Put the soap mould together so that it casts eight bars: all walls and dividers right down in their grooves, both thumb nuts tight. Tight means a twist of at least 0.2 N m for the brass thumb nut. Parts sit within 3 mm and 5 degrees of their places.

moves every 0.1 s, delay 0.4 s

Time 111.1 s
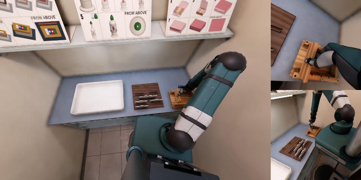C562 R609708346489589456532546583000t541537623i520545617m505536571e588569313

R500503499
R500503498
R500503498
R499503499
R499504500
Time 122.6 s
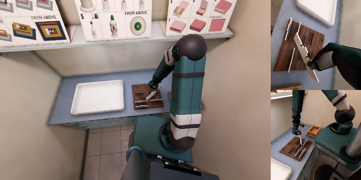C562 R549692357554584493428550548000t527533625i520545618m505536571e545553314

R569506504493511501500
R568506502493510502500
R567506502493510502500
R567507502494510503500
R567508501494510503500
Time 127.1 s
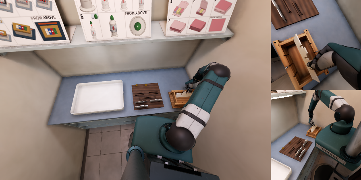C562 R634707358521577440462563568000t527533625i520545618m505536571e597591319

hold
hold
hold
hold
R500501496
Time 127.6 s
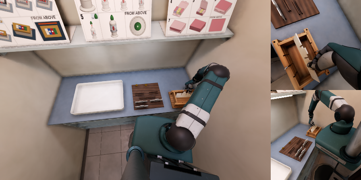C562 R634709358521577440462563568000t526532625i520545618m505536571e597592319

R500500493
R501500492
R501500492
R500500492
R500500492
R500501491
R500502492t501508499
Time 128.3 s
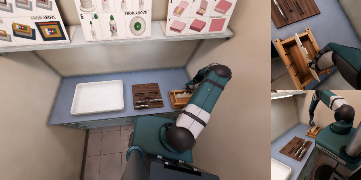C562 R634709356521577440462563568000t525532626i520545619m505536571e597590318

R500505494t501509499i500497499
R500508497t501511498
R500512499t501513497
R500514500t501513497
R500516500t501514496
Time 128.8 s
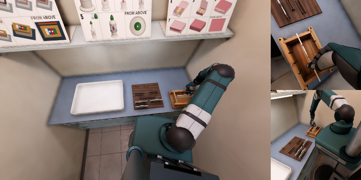C562 R635709352521577440462563568000t527529626i519547619m505536571e598588317

R500516500
R499515499
R499512499
R499507500
hold
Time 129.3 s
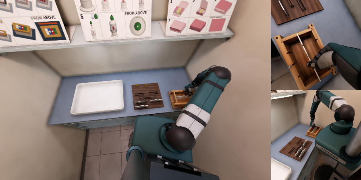C562 R635716352521577440462563568000t529533626i519549620m505536571e599593318

hold
Rt499510498
Rt500513497
Rt501513497
Rt497520494
Rt498525491
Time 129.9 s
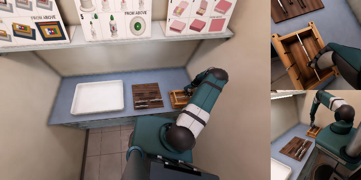C562 R635720352521577440462563568000t529532626i519548620m505536571e600597318

Rt499528490
Rt500530489
R499504499t501530488
hold
hold
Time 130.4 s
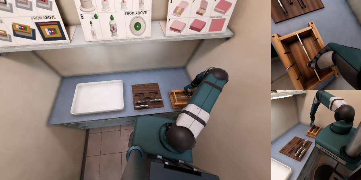C562 R635720352521577440462563568000t529533626i519548620m505536571e600597318

Rt505493499i501491496
Rt512488497i501487494
Rt512489497i500487493
Rt511487496i500487492
Rt510498498i500488492
Rt510504498i498491493
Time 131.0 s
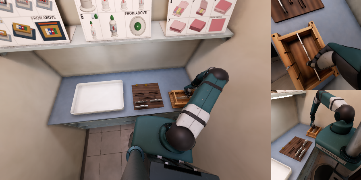C562 R635719352522577440462563568000t530534625i519549620m505536571e600597318

Rt509508499i499496497
Rt508506498i500502502
Rt509504497i502509506
Rt509502496i501515508
Rt508502496i501515507
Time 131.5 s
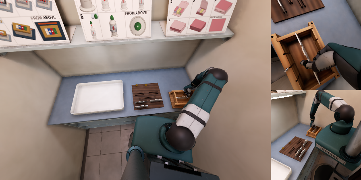C562 R634720352521577440462563568000t550523621i520537613m505536571e599597318

Rt507501496i500513505
R500500501t505502498i500498499
R499497503t501502499i499491496
R499492505t499502501i500489496
R500482503t498502501i500494497
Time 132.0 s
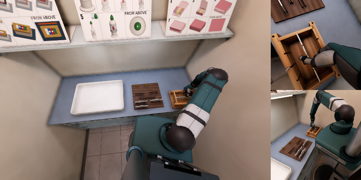C562 R634720352521577440462563568000t563529616i521552622m505536571e600597318

R496475501500499500500
R477477498502493499500
R456485496504486498500t499500500
R442492495505482497500
R437496494505480497500
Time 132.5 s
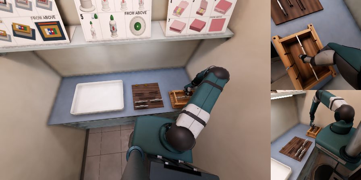C562 R634715353521577440462563568000t565532615i521544618m505536571e599595318

R437498494506480497500
R437499494506480497500
R435499493506480497500
R434500493506480498500
R435500493506480498500
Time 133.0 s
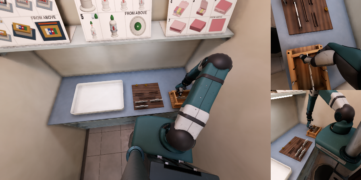C562 R608709351541580456446560559000t564532615i521544618m505536571e585576320

R436499493506480498500
R437499493506481499500
R441501493505482499500
R458507495504487500500
R477513498502494500500
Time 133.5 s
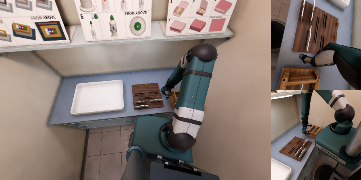C562 R578709349556581481431557544000t564532615i521544618m505536571e564566322

R490510500501498500500
R496504500
R498500500500500500500
hold
R499500501
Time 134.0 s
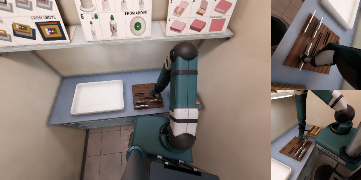C562 R554711347559581504422555530000t564532615i521544618m505536571e547565324

hold
R500500500
hold
R501502500t501499500
R501509500
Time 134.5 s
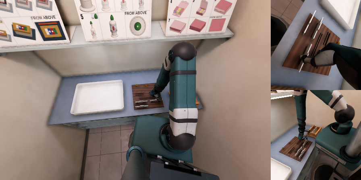C562 R553712347559581504422555529000t564532615i521544618m505536571e546566325

R500516499t501499500
R500520499t501499500
R500519499t501499500
R500515499t501499500
R500510497t501499500
Rt501499500
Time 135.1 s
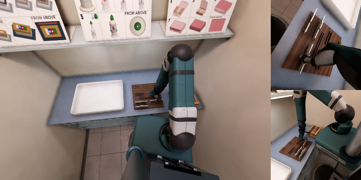C562 R553716347559581504422555529000t565531615i521544618m505536571e546570327

R500501499t501499500
Rt501499500
Rt501499500
Rt493497503
Rt494496503
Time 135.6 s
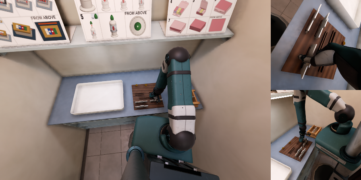C562 R553723346559581504422555529000t567529615i521544618m505536571e546576330

Rt493507502
Rt493508502
Rt493508502
Rt493506502
Rt493503502
Rt493501502
Rt493500502
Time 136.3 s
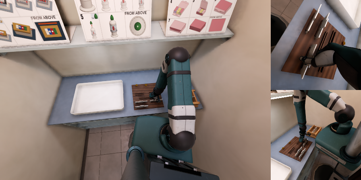C562 R553723346559581504422555529000t559531618i521544618m505536571e546576330

Rt493500502
Rt493500501
Rt493501501
Rt493501501
Rt493501501
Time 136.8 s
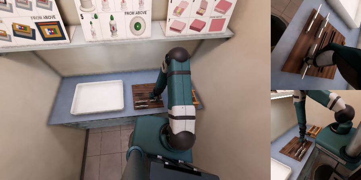C562 R553723346559581504422555529000t548536622i521544618m505536571e546576330

Rt493501501
Rt493501501i500499500
Rt493501501
Rt493501501i500498500
R500500500
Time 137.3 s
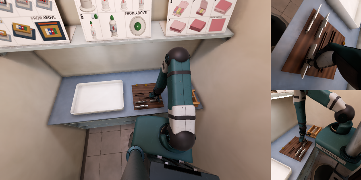C562 R553723346559581504422555529000t537537624i521544618m505536571e546576330

Ri499497499
R500499500t495502500
R500493500
R500486500
R500478500
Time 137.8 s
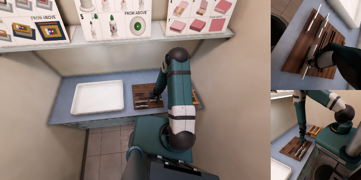C562 R553723346559581504422555529000t534536625i521543619m505536571e546576330

R500472500
R500465500t499502499
R501463500t500503499
R501468499t501503499
R501476500t501505498
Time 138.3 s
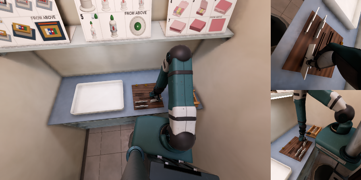C562 R553719346559581504422555529000t533536625i520543619m505536571e546571327

R501487501t500506498
Rt500506498
hold
hold
R513499504499508501500
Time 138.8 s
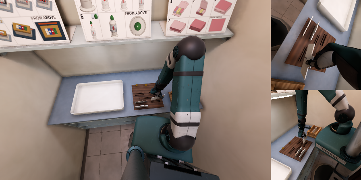C562 R553700346559581505422555529000t535536624i520542618m505536571e546556317

R528499508498517502500
R545498512497526503500
R558498514497533503500
R567498513497537504500
R571498510497538504500
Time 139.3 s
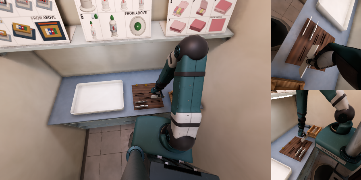C562 R555699347558581501423555532000t536539623i520542618m505536571e548555316

R575499507497538504500
R578499504497538504500
R579500501497537504500
R578500497497537503500
R575501493498536503500
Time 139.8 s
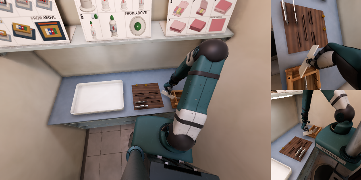C562 R584698352542583465451554568000t536539623i520542618m505536571e567559316

R567504491498532502500
R542512494499520501500
R517518497500508500500
R503513500
hold
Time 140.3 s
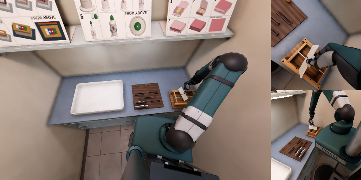C562 R624698350503582443502557582000t536539623i520542618m505536571e592570312

hold
hold
R500500500
hold
hold
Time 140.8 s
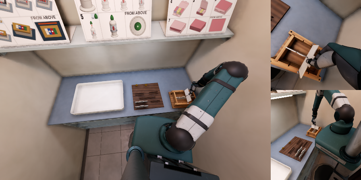C562 R635704349491582443516558580000t536539623i520542618m505536571e599578311

R498500499501499499500
R497499499502497498500
R497499499502498498500
hold
R500500500
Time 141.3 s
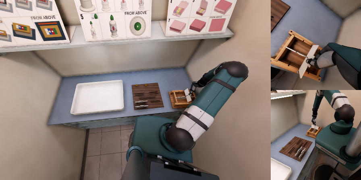C562 R635704349491582443516558580000t536539623i520542618m505536571e599578311

hold
hold
hold
R500502500500499500500
R500505501
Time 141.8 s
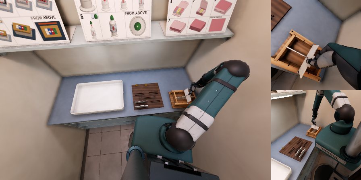C562 R634704348494583445515555582000t536539623i520542618m505536571e598576311

R500505500
R500503499
R500502498
hold
R500502499
R500503500
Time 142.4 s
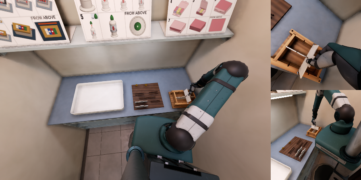C562 R634706348495583445515556582000t536539623i520542618m505536571e599578311

R499504501
R499504501
hold
hold
hold
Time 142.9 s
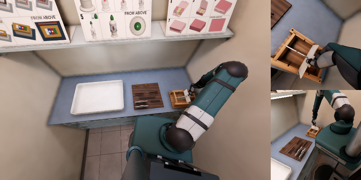C562 R634707348495583445515555582000t536539623i520542618m505536571e599578311

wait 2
R497501500
R495502500
R494503501
R495503502
R497505501
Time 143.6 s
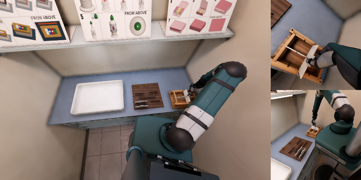C562 R634708348495583445515556582000t536540623i520542618m505536571e599579312

R499507500
R500510500
R501512501
R500511500
R500509500
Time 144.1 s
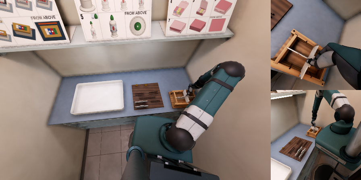C562 R631710349495583445515556582000t536540623i520542618m505536571e598580313

R500505500
hold
hold
Rt489497503
Rt486494503
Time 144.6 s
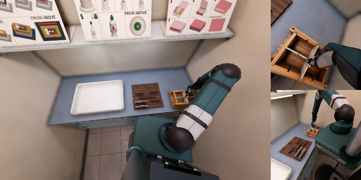C562 R632715349495583445515556582000t536540623i520542618m505536571e599584314

Rt485493503
Rt486493502
Rt488495502
Rt489496502
Rt499490501i501503500
Rt506487499i501505501
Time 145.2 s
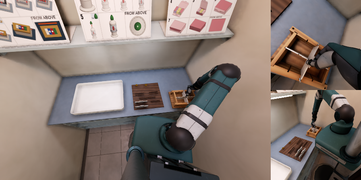C562 R632715349495583445515555582000t533536624i520542618m505536571e600584314

Rt506491497i502507501
Rt506491497i502506501
Rt508500498i501500500
Rt507504499i499497499
Rt506507499i498496499
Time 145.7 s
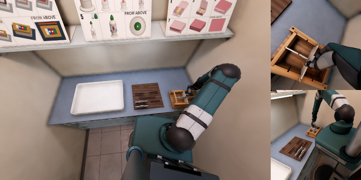C562 R632715349494583445515555582000t535529625i520543618m505536571e599584314

Rt506506499
Rt506503498i500498500
Rt506502498i500499500
Rt506501498
Rt506501498
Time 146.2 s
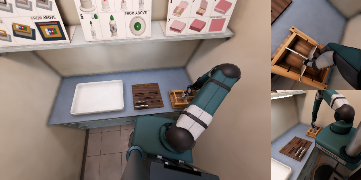C562 R632715349495583445515555582000t547528622i520545618m505536571e599584314

Rt506501498
Rt506501498
Rt506501497
hold
hold
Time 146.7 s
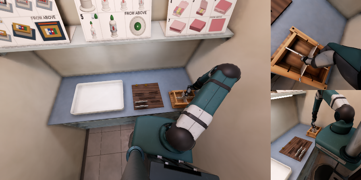C562 R632715349495583445515555582000t557531619i520544618m505536571e599584314

hold
Rt501500500
hold
R500499500
R501494500
R500489500500499500500
R490486498500496500500
R477486496500491499500
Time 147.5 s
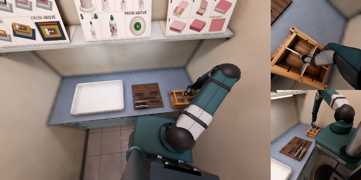C562 R632715349495583445515555582000t564532615i520544618m505536571e599584314

R458491494501485499500
R443497492501480498500
R436499491501477498500
R435499490501477498500
R435500489501477499500
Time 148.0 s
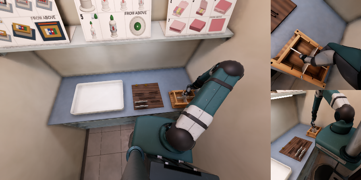C562 R627710348499583445509555583000t564532615i520544618m505536571e596578313

R434500489501477499500
R434500490501477499500
R434500490501477499500
R433500489502477499500
R432500489502477499500
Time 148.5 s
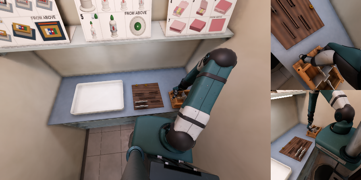C562 R596709343524584452477553582000t564532615i520544618m505536571e579567318

R432500488502477500500
R432500488502477500500
R431500488502477500500
R431500487502477500500
R433500486502477501500
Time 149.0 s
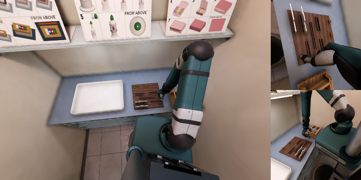C562 R562709338544585470445552566000t564532615i520544618m505536571e555562321

R437501487502479501500
R455507491501486501500
R474513495501493501500
R488511498500497501500
hold
